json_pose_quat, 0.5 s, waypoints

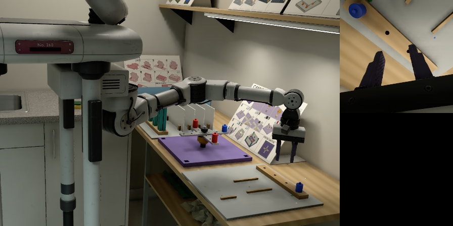R 836 -165 115, 0 0 -100, -77 64 0, 40. Base. Camera -192 -1187 644, 45 85 -27, 89 -45 6
{"arm": {"position": [0.836, -0.165, 0.115], "rotation": [0.001, 0.425, -0.905, 0.000], "gripper": 0.040}, "base": [0.000, 0.000, 0.000]}

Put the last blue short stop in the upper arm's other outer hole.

{"arm": {"position": [0.834, -0.255, 0.093], "rotation": [0.001, 0.424, -0.905, 0.002]}}
